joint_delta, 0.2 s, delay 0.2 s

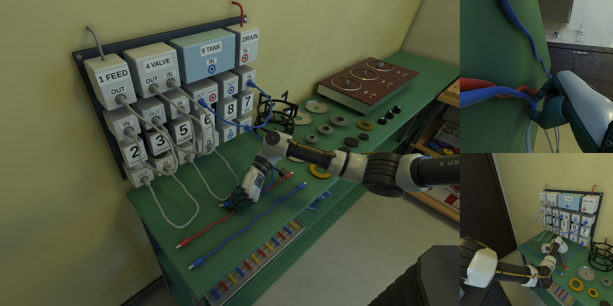R joints 23 31 67 87 -77 -144, 544 -319 813, 74 25 -62, -31 95 0, 3, tips 15 34 124, 16 60 126, 7 44 66, -9 40 59, -21 40 53. Torso joints 374. Base. Camera 436 169 1481, 17 -72 -67, -97 -24 1

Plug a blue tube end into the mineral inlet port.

R448553631557533582498t501515495i502484494m500500497r499501498l500501498 B500500500
